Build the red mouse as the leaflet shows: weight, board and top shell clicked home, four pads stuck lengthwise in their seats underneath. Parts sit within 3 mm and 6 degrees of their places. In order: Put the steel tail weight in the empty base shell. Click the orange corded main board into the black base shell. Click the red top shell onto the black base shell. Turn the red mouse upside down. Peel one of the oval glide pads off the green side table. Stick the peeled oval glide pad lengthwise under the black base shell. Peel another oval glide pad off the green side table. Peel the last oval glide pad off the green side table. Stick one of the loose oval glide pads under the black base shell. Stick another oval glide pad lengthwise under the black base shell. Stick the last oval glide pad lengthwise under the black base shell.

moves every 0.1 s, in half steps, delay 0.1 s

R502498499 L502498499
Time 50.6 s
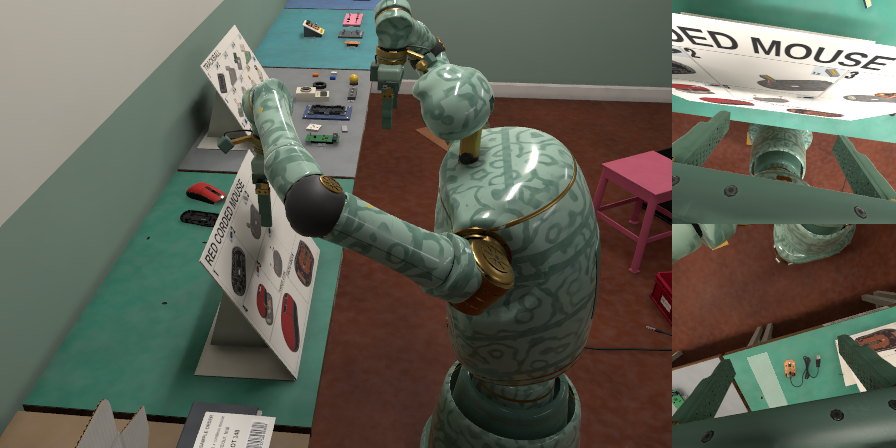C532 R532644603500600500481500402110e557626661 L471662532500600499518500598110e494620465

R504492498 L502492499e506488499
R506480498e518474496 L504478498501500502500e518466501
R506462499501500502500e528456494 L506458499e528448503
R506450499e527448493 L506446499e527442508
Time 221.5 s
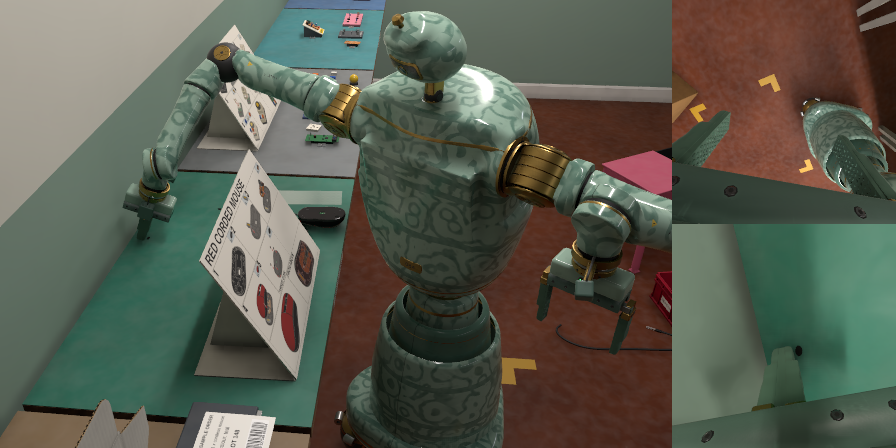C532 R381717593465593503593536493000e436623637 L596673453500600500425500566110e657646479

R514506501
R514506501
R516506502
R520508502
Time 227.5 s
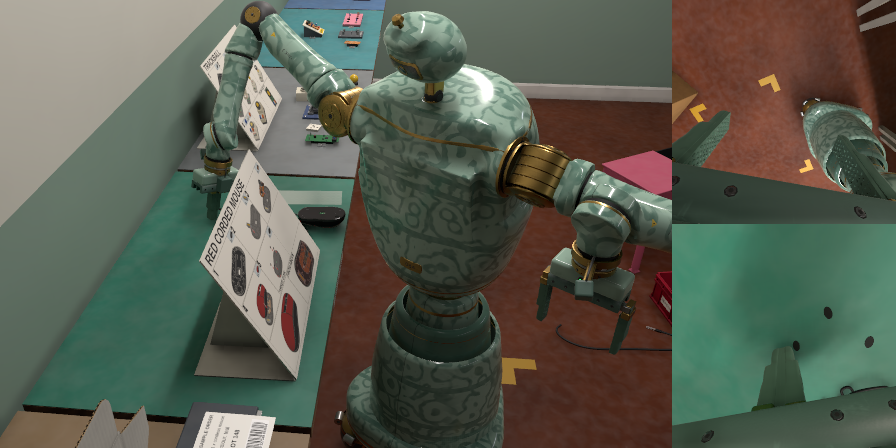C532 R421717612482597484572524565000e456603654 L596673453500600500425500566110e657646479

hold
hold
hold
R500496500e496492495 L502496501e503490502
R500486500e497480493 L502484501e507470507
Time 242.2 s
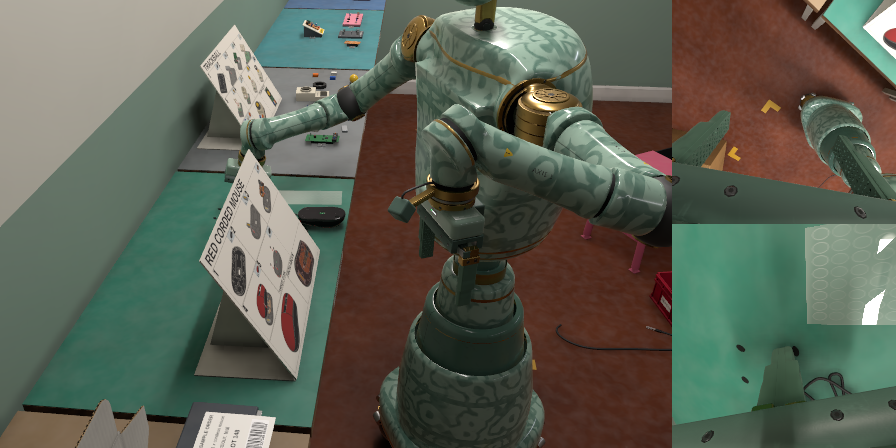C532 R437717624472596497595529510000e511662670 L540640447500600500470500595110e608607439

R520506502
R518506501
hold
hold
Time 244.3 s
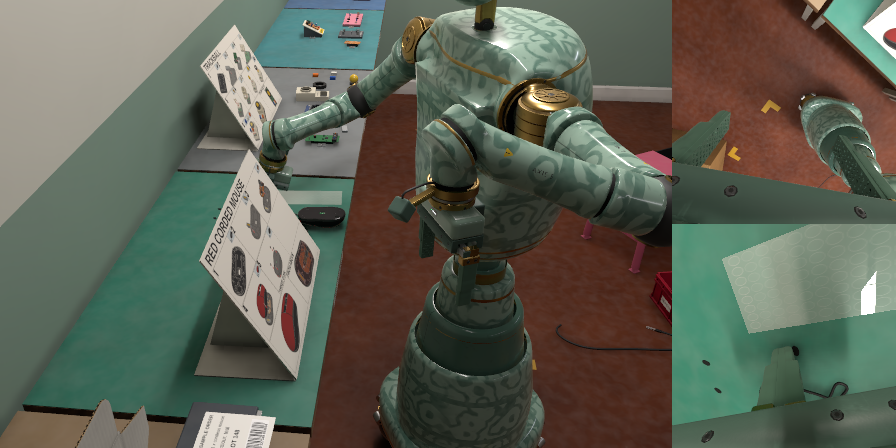C532 R451717624474597501596526493000e518662676 L540640447500600500470500595110e608607439

R534508497
R536508497
R536508497
R536508497
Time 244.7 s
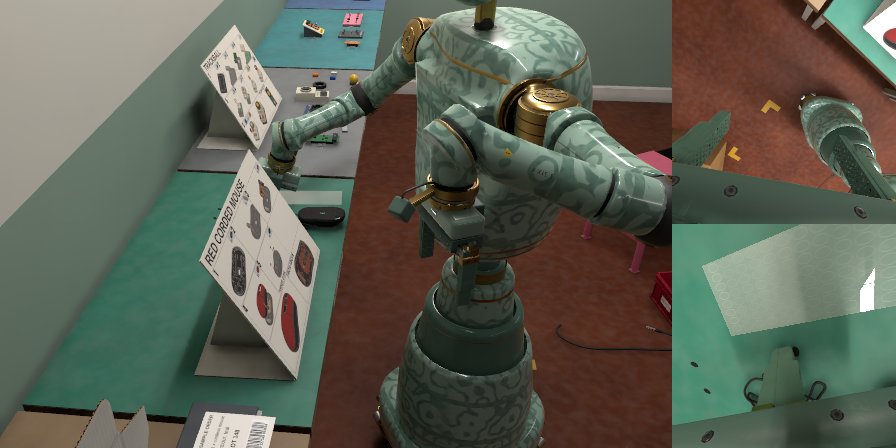C532 R457718624474597502596526491000e521662678 L540640447500600500470500595110e608607439

R536508497
R536508497
R536508497
R536508499
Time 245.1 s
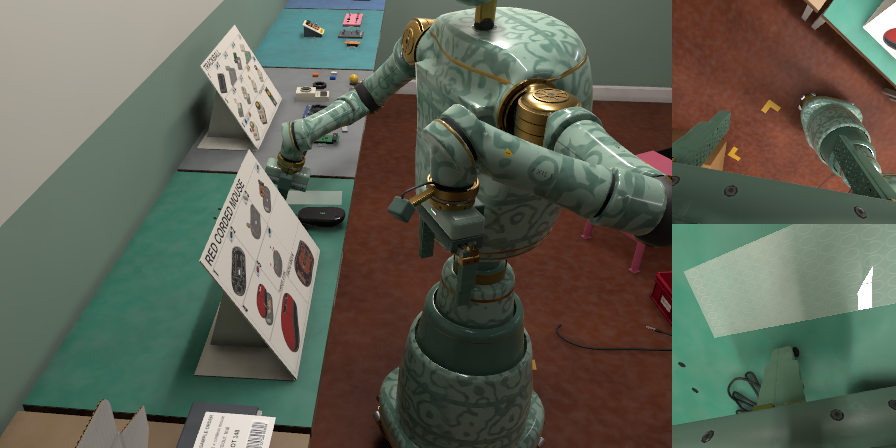C532 R463718623474597502596526491000e523662680 L540640447500600500470500595110e608607439

R534508499
R532508499
R528508498
R524508498
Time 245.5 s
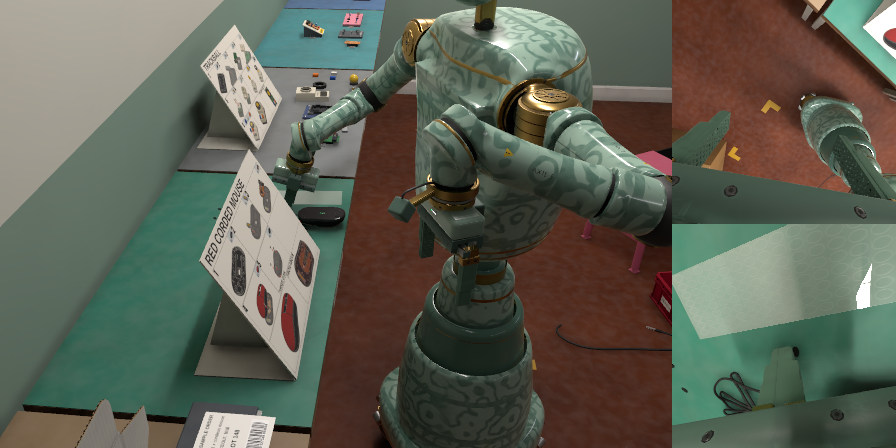C532 R468718623474597502596526491000e525661682 L540640447500600500470500595110e608607439

R518508500
hold
hold
hold
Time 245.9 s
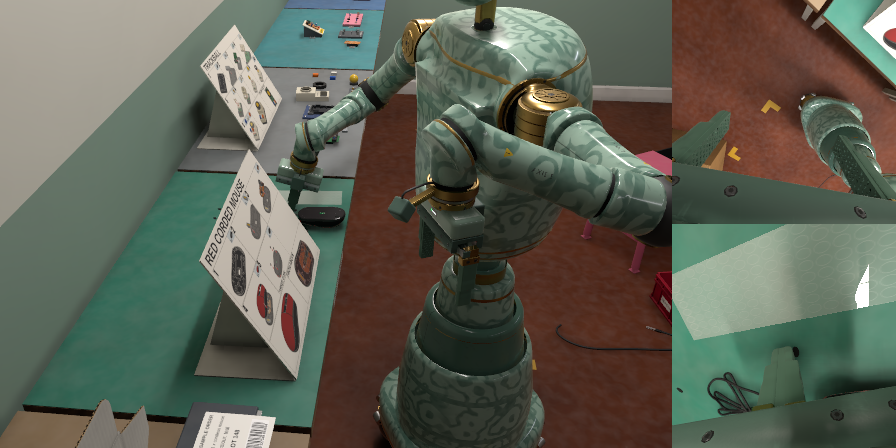C532 R470718623474597502596526491000e526661683 L540640447500600500470500595110e608607439

R514508499501498490500
R518508500499498486500
R518508500499498488500
R520508500
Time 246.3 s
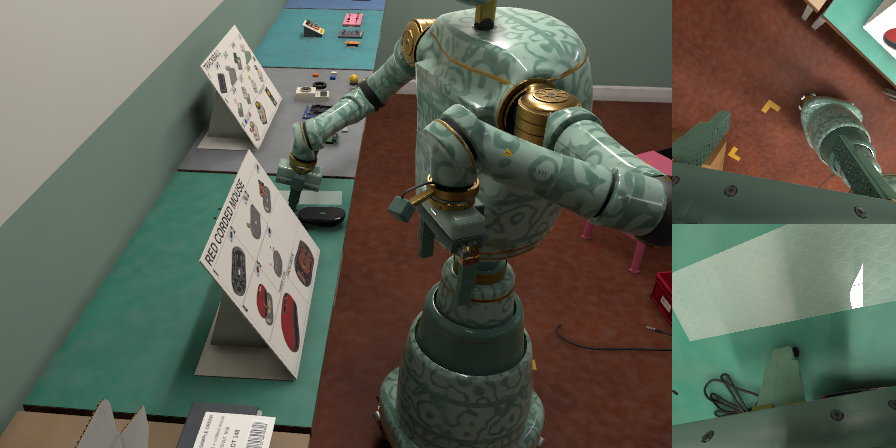C532 R471718623478598501597522492000e525661682 L540640447500600500470500595110e608607439

R524508498
R528508498
R530508499
R532508499
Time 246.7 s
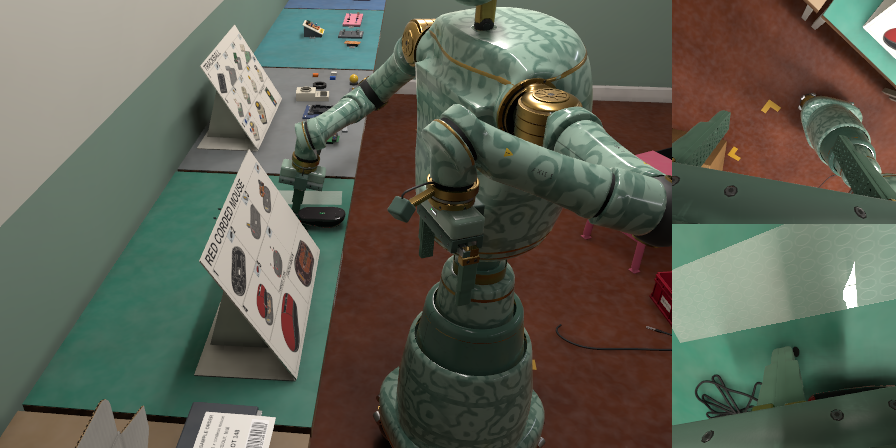C532 R474718623480598501598520492000e526661683 L540640447500600500470500595110e608607439

R536508497
R536508497
R536508497500498496500e518504503
R536508499500494496500
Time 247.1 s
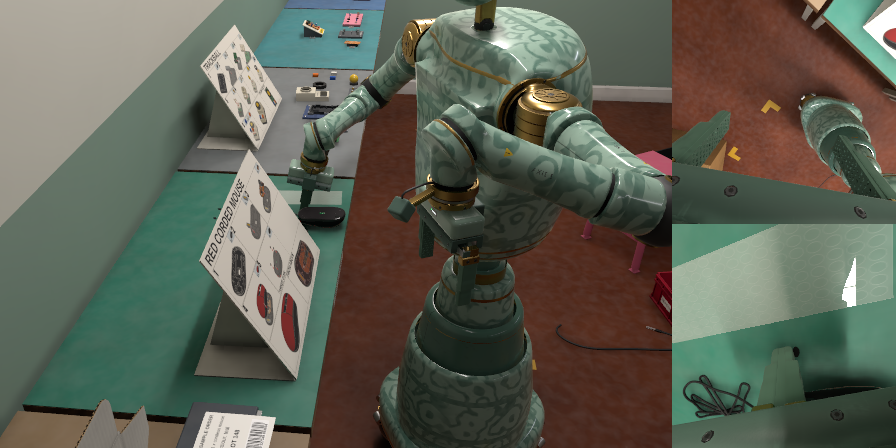C532 R479718622479598501598521492000e528660685 L540640447500600500470500595110e608607439

R536508497500490496500
R536508497502488496500
R536508497500486496500
R536508499500482496500
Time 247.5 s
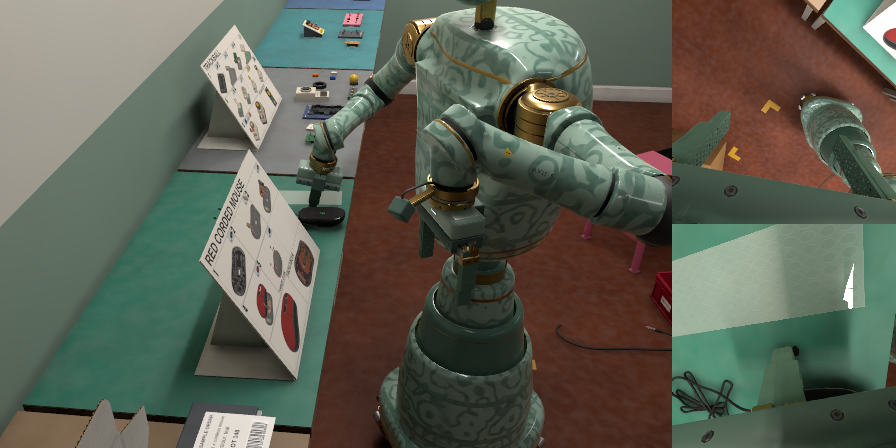C532 R485718622479598500598521498000e531660686 L540640447500600500470500595110e609607439

R538508499500478496500
R538510499500472494500
R536510501502466494500
R536510501502464494500
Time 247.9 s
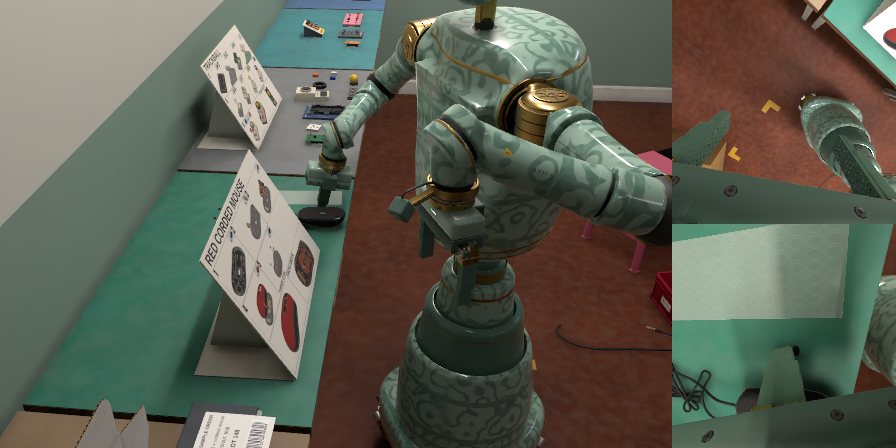C532 R490718621479598497597521513000e533656689 L540640447500600500470500595110e609607439

R536510503502462494500
R534510505500460496500
R530510506500460496500
R528510506502466496500
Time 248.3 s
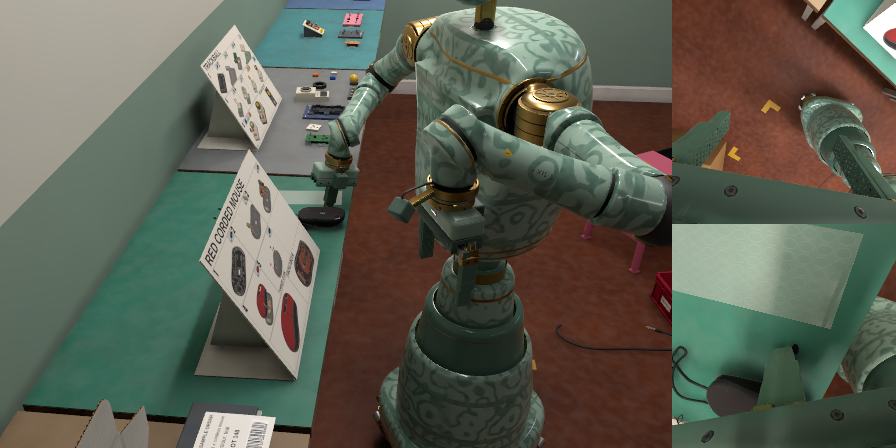C532 R495718621481598492590521539000e533651693 L540640447500600500470500595110e609607439

R527510508502480496500
R525510510
R519510510
R513510507502498496500
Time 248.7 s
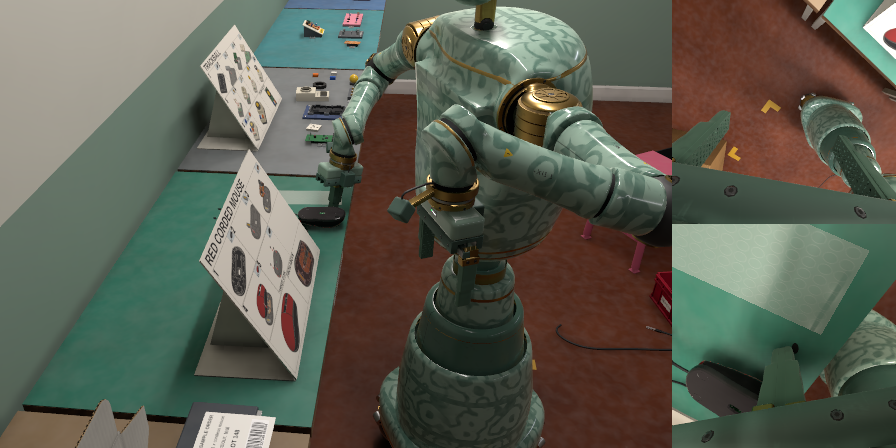C532 R498718622482598489582521552000e532648695 L540640447500600500470500595110e609607439

hold
hold
hold
R515508509
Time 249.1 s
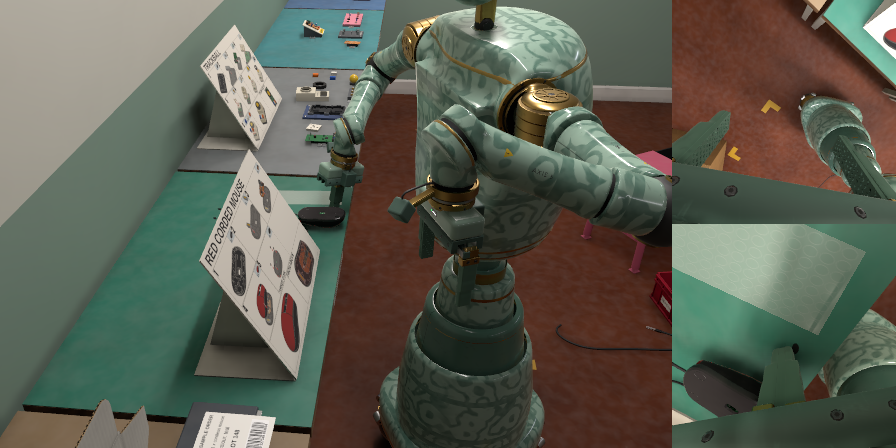C532 R498718622482598489582521553000e533647696 L540640447500600500470500595110e609607439

R519508510
R519508512502494496500
R519508512502488496500
R521508512502478496500
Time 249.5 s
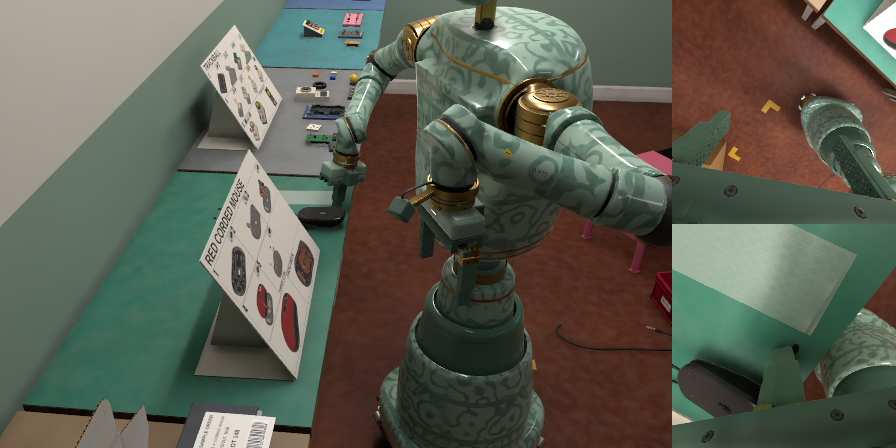C532 R500718623483598488581521555000e533646697 L540640447500600500470500595110e609607439

R523508512502466496500
R523508512504460496500
R523508514504458496500
R523508516502458496500
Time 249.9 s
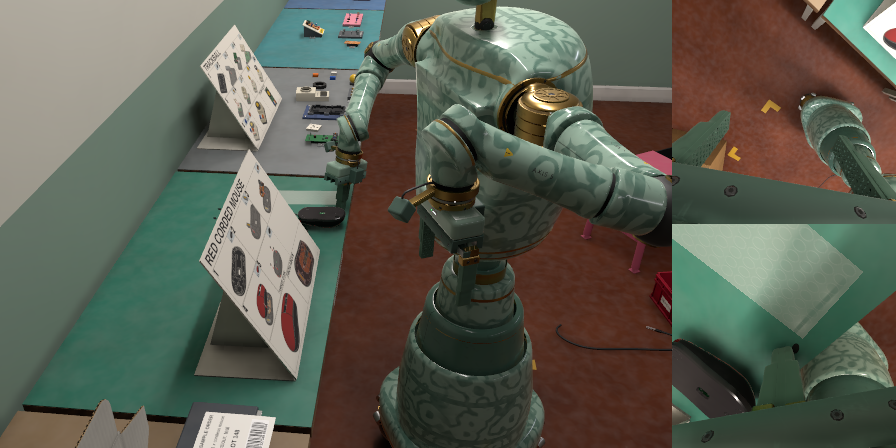C532 R503718624486598485568521571000e532641699 L540640447500600500470500595110e609607439

R521508518502458498500
R521508518502458498500
R518508520504460498500
R518508524504460496500
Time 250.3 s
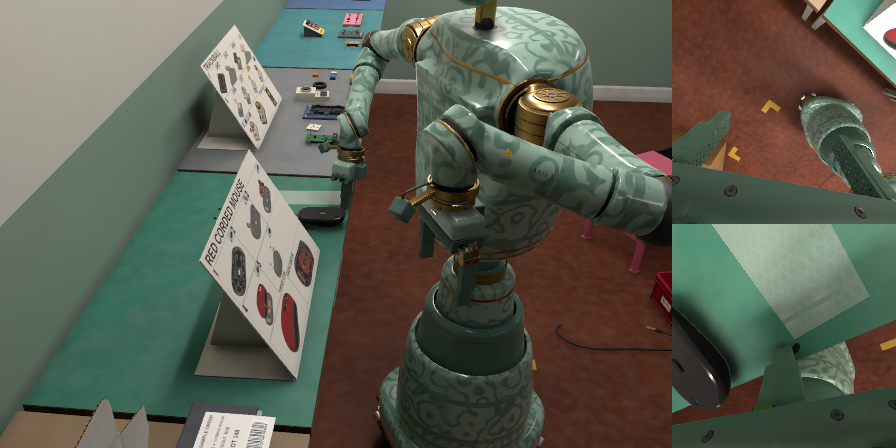C532 R506718627491598481540521589000e530634701 L540640447500600500470500595110e609607439

R516508525502460496500
R514508527502466498500
R510508527502476500500
R508506525502486500500
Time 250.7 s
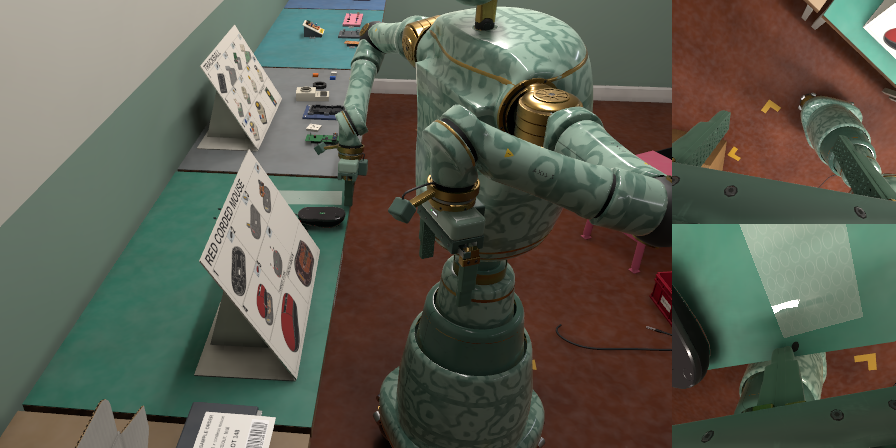C532 R508718630497598480515520597000e528629702 L540640446500600500470500595110e609607439

R506508525
hold
R503506512504500498500
hold
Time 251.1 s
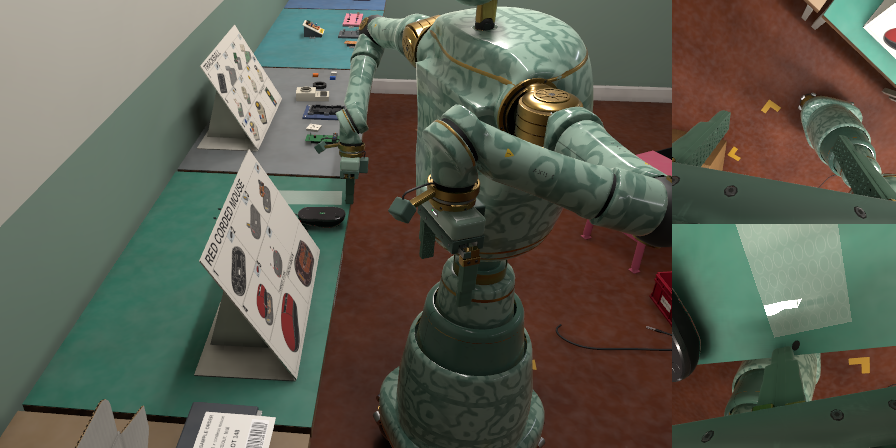C532 R509718632497598480512521597000e528625703 L540640446500600500470500595110e609607439

hold
hold
hold
R501506508
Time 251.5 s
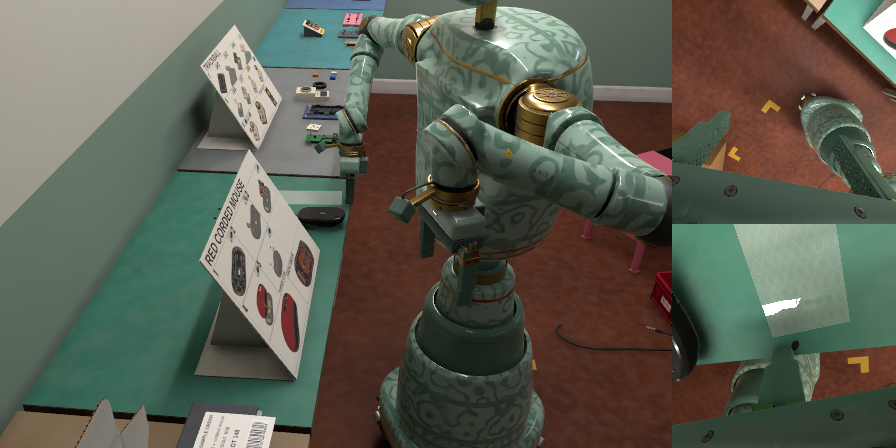C532 R509718632497598480512520597000e528625703 L540640447500600500470500595110e609607439

hold
R502506504
R500504500
R500498498
R500494496
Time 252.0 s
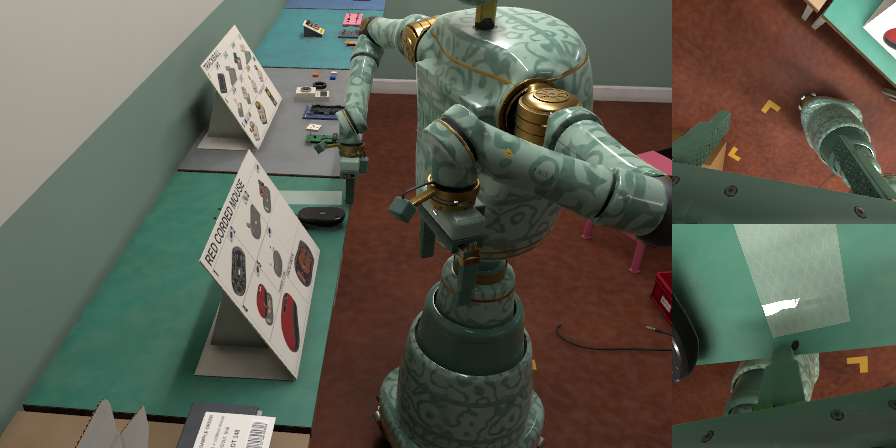C532 R509718632498598481512519597000e528626703 L540640447500600500470500595110e609607439

R495494494
R491498493
R492502495
R496506498
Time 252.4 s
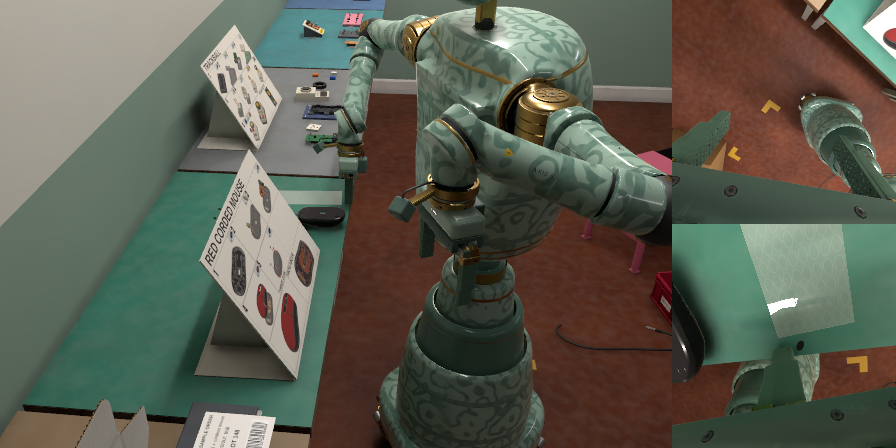C532 R508717631498598481512519597000e528627702 L540640447500600500470500595110e609607439

R500508500
R500506502
R502508504
R501508506
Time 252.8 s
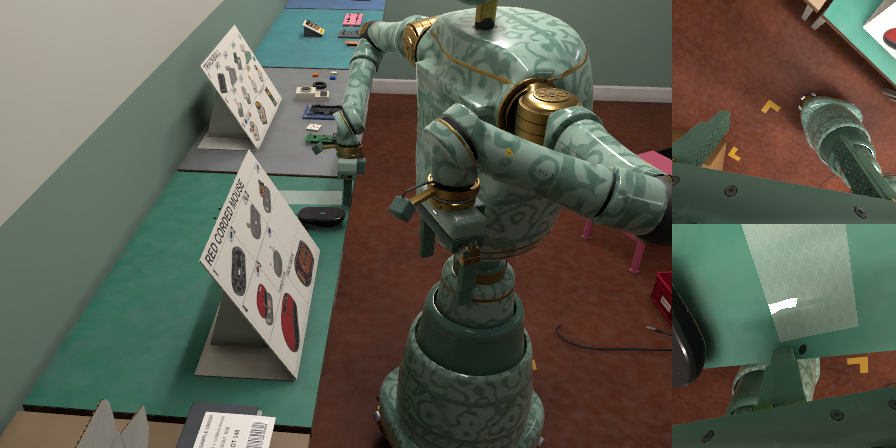C532 R507718631498598481512519597000e528628702 L540640447500600500470500595110e609607439

R501508508
R501508510
R503508512
R503508514
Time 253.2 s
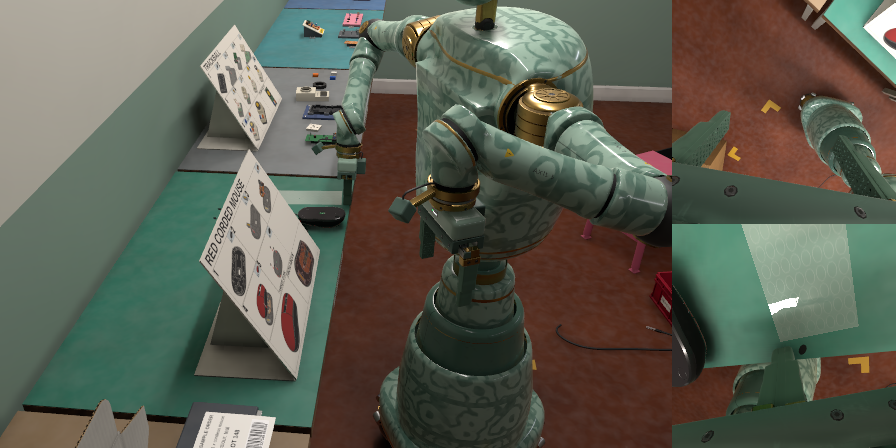C532 R507718631498598480512520597000e528627702 L540640446500600500470500595110e609607439

R503508516
R502508518
hold
hold
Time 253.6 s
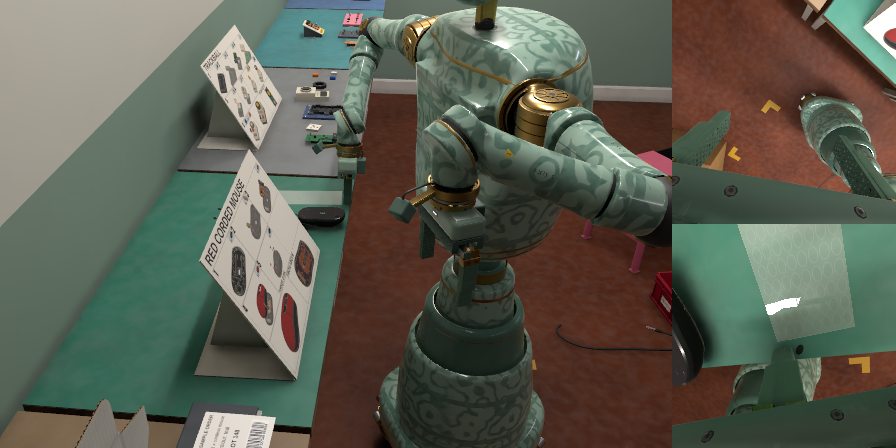C532 R507718632497598480512521597000e528626702 L540640446500600500470500595110e609607439

hold
R500508518504526500500
R500508526502548500500
R504508528502536500500
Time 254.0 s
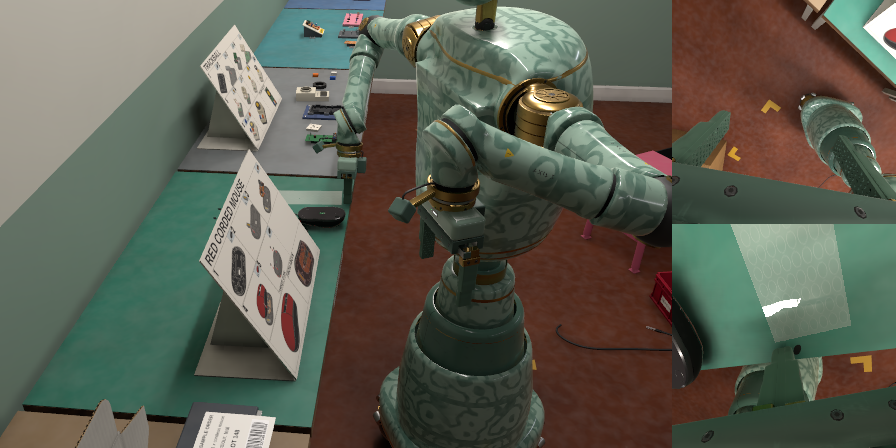C532 R507718633496598480519520596000e528625703 L540640446500600500470500595110e609607439

R508506529
R510506527
R510506525504496498500
R512508525504482498500
